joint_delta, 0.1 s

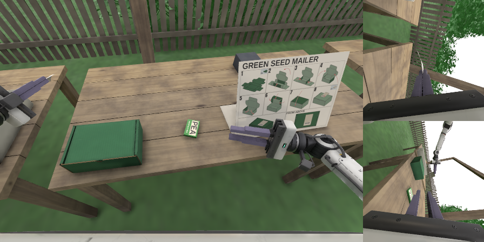R joints 4 47 -19 86 -43 64 -173, 437 -176 910, 25 96 -9, 32 1 95, 22. L joints 76 87 -107 98 105 20 -85, 589 489 1008, 98 -9 -19, 21 39 90, 0. Torso joints 400. Base. Head 0 53. Camera 144 1 1362, 61 0 -79, 0 -100 0

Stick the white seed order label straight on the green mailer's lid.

R498501501502500499500500 L500498500500506500495499 B489500539 E499500
